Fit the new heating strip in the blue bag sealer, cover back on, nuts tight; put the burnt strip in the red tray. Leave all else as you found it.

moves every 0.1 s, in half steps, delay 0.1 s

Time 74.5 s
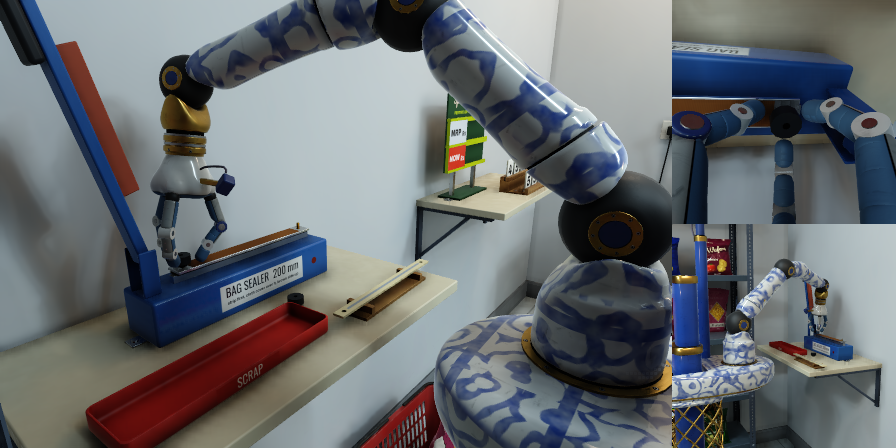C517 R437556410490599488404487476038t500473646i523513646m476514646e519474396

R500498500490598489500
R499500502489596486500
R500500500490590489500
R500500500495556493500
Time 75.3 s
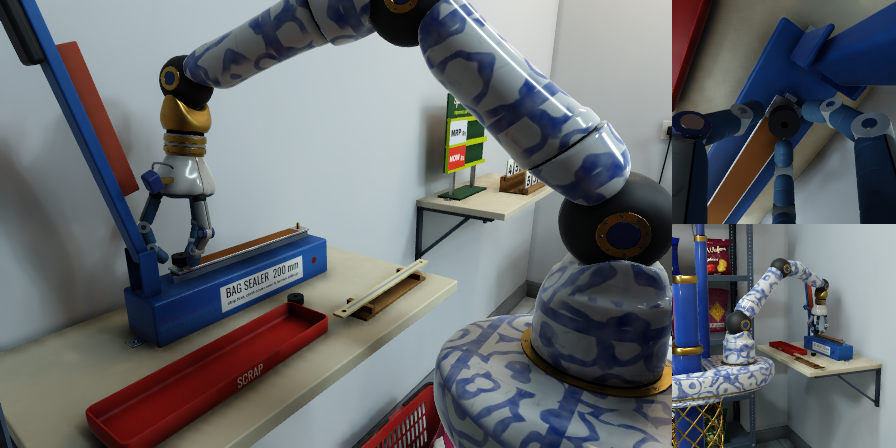C517 R437556410489599488421499562038t500473646i523513646m476514646e517473391

Rt500507500i496498500m506496500
R500498500500496500500t500510500m509495500
Rt500504500i496498500m504498500
Rt500499500i496498500m504498500
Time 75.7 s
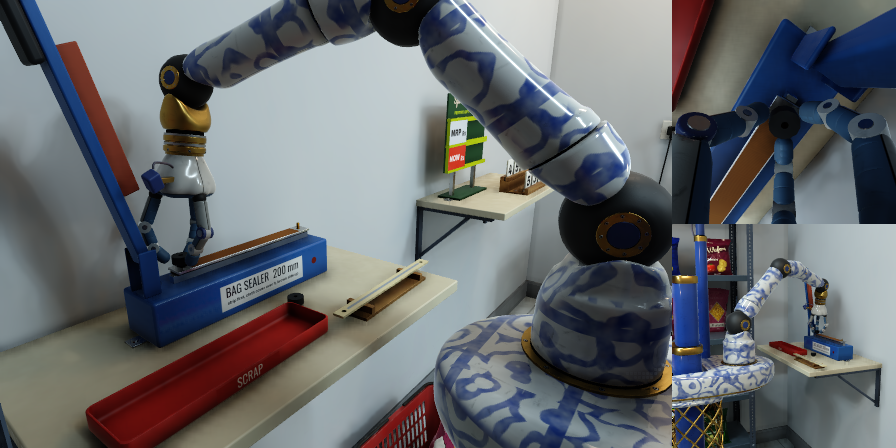C517 R437556410490599488420499560026t500480647i519511647m482510646e517473391

R500500500499498502500i496498500m500500501
R500500500499496502500t500504498i496498498m504498498
R500500500502488501500t500510497i491495495m510494495
R500500500506452505500t500509497m509495495
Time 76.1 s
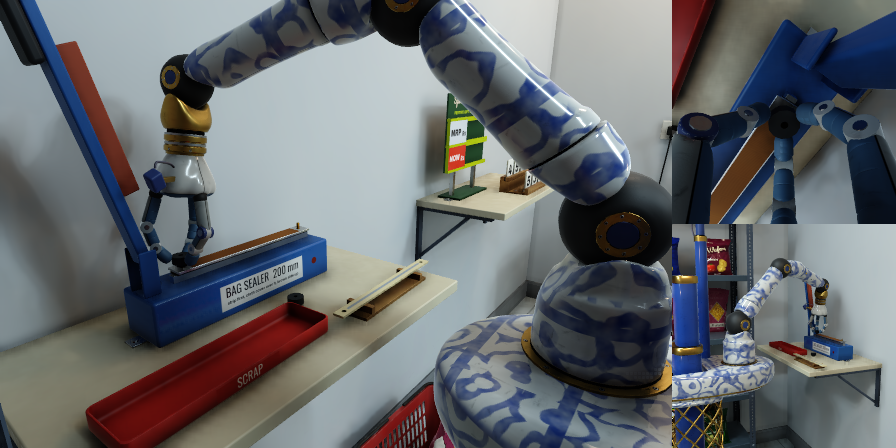C517 R437556410489599487419498558024t500479646i518510647m483509646e517473392

R502500501510414511500t500509497i490494495m511494495
R501500503511394514500t500510496i489492494m513494494
R499498502509392513500t500511495i486490492m515493492
R499498502511390514500t500512495i485488491m517492491
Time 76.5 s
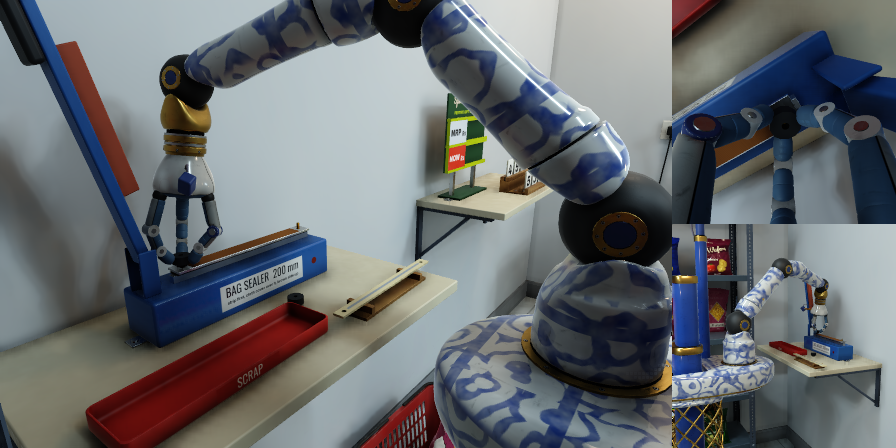C517 R437556410490599488401489498022t500482646i516511646m484508646e519474396

R500500500511390514500t500513494i483487489m519492489
R500498500511390514500t500514494i482486489m520491489
R500498500511390514500m521491488
R500498500511390514500t500513494
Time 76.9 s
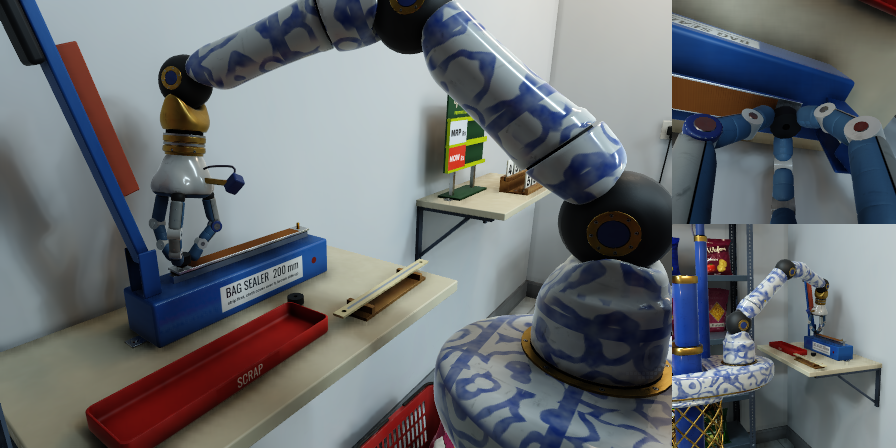C517 R437556410491599488436484425021t500483645i516512646m484508646e520475400

R500498500511390514500
R502500501511390514500i484485489m522492487
R502500501510392516500
R502498501510392516500i486484490m524492486
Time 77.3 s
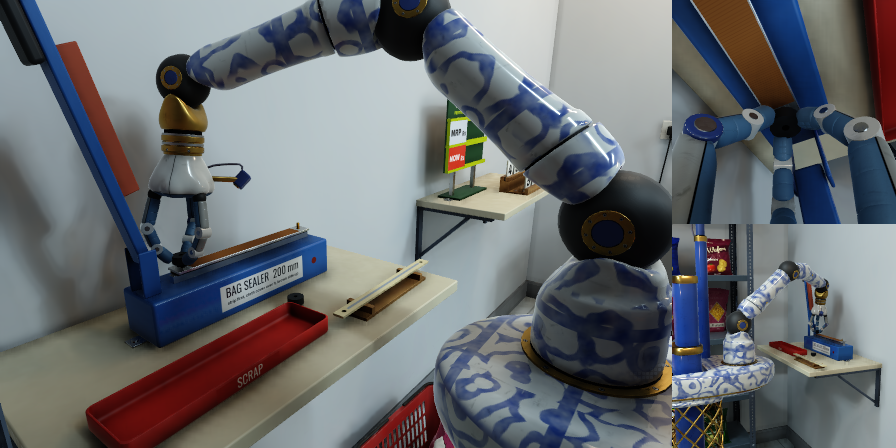C517 R436556410491599488514490401021t500483645i514512645m483508647e521477405

R502498501511390514500
R502498501511390514500i487485492m524493487
R502500501509398513500
R502500501505438509500
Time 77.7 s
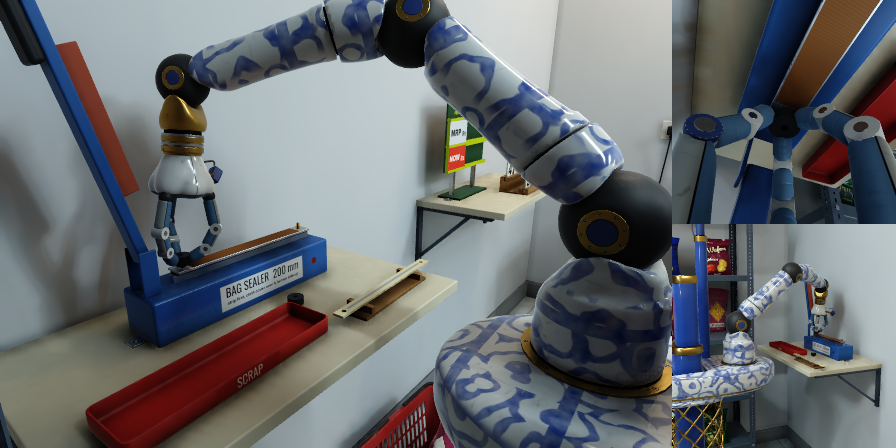C517 R436556410491599489582501442021t500482646i514510644m483508647e522479410

R503500504501476503500
Rt500515492i487487492m524494486
hold
R502500501499502502500t500512494i490491495m518493490
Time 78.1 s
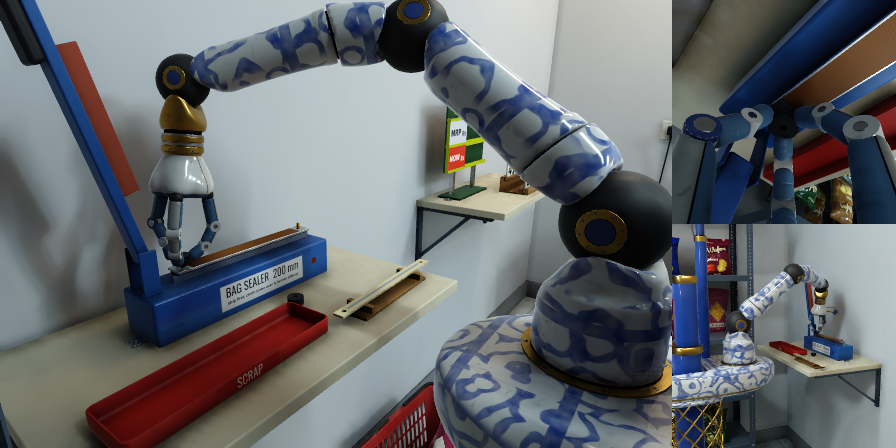C517 R436556410491599489591504460021t500481646i515509644m483509647e522480410

R501500503499504502500t500504499i496498499m506497498
Rt500499500i499502500m499499500
R501500503498504499500t500498500i500502500m498499500
R502500501498512499500t500498500i502502500m499500499
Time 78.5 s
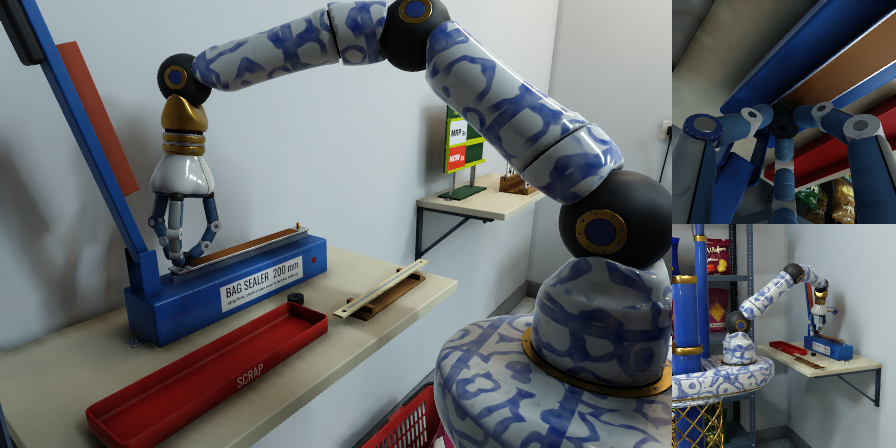C517 R437556410490599489591504458024t500480646i515509644m481511648e522480411

R501500498495544496500t500497500i502502500m499500499
R501500498492578489500t500495500i505503501m496502499
R500500500491596487500t500495500i505503501m495503499
R499498502490598489500i505502501m497502499
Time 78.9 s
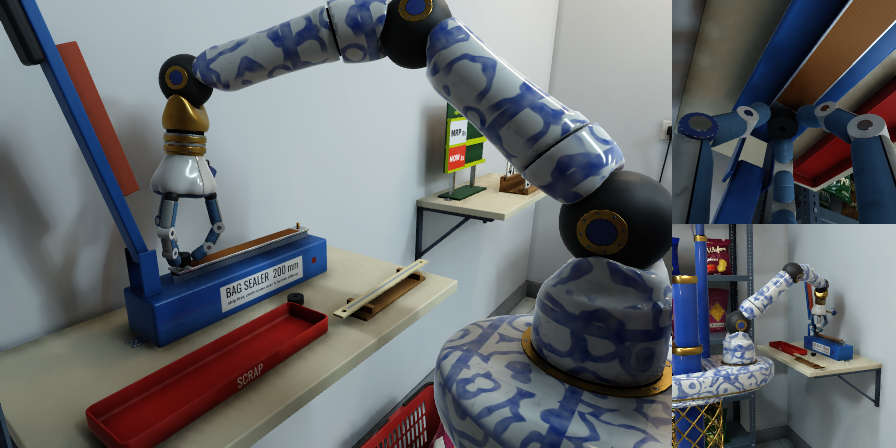C517 R437556410491599488567498425031t500476646i518512645m479512647e522478407

R500498500490598489500i503501501m499501500
R501500498491598487500i502500501
R500500500491598487500
R500500500490596489500i501500501
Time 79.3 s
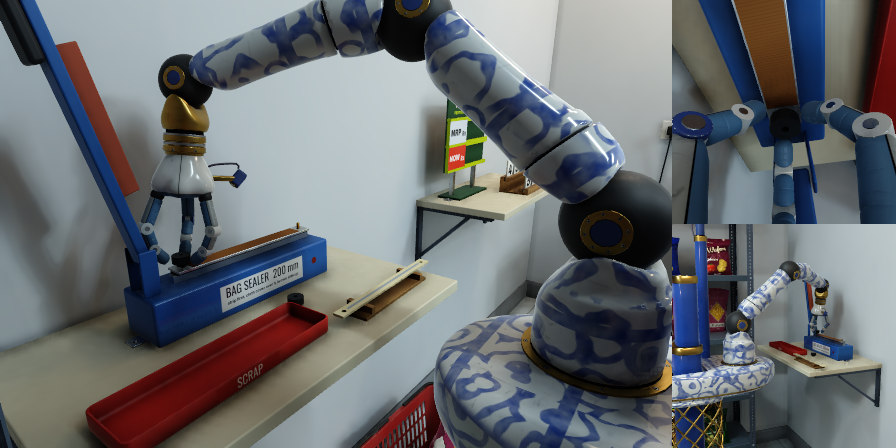C517 R437556410491599488498488401037t500474646i522513646m476513647e521476403

R500500500490596489500
R500498500490596489500
R500498500490598489500
R501500498490598489500
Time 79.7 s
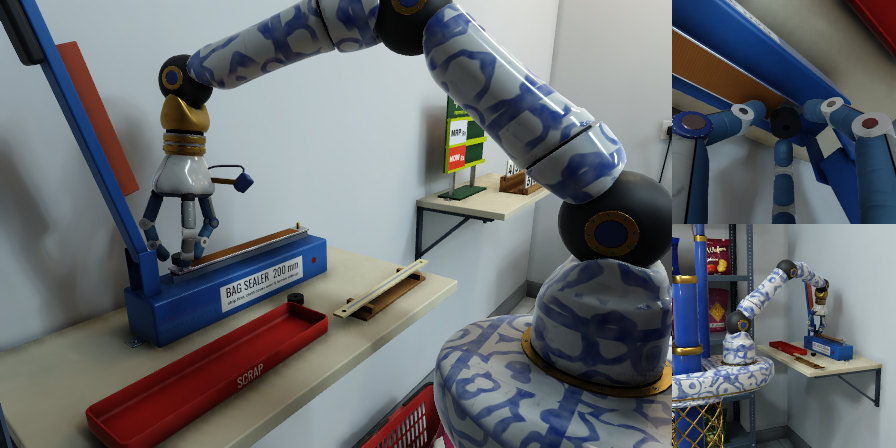C517 R437556410490599488432484429037t500474646i523513647m477513647e520475399

R501500498490596489500
R500500500489596486500
R500500500489598486500
R500500500490598489500
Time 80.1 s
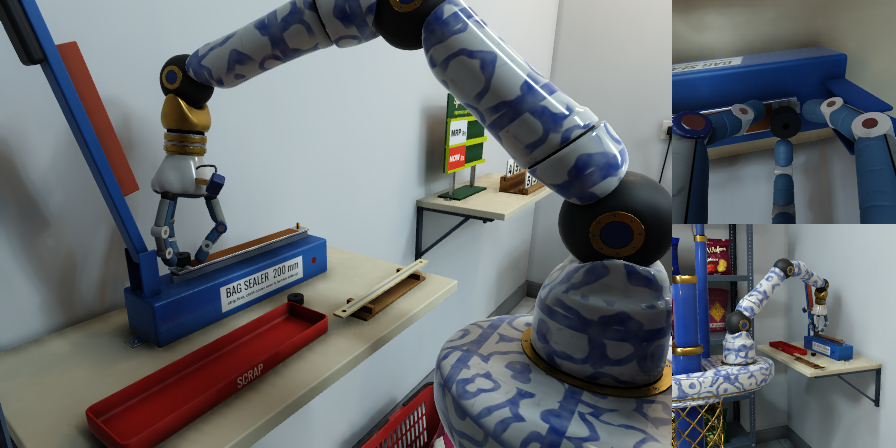C517 R437556410490599487401489495037t500474646i523513647m477513647e518474395

R500498500492596489500
R500500500492590489500
R500500500495558493500
hold
